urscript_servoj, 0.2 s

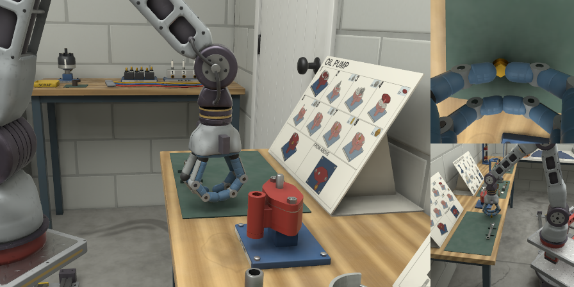R joints 65 12 125 0 43 -22, 500 -376 17, 1 0 -100, 74 -67 1, 7, tips 19 -12 131, 18 11 131, -18 6 129, -18 -6 130. Torso joints 231. Camera -215 -723 343, 87 42 -26, 44 -90 2
servoj([1.1258, 0.2109, 2.1752, 0.0053, 0.7493, -0.3902])
rq_move(241)
set_thumb([0.019, -0.012, 0.131])
set_index([0.018, 0.011, 0.131])
set_middle([-0.018, 0.006, 0.129])
set_ring([-0.018, -0.006, 0.130])
set_torso([0.231])

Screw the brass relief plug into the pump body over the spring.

servoj([1.1373, 0.1643, 2.1655, 0.0013, 0.7753, -0.4480])
rq_move(255)
set_thumb([0.019, -0.006, 0.127])
set_index([0.018, 0.000, 0.125])
set_middle([-0.018, 0.000, 0.126])
set_ring([-0.018, 0.002, 0.126])
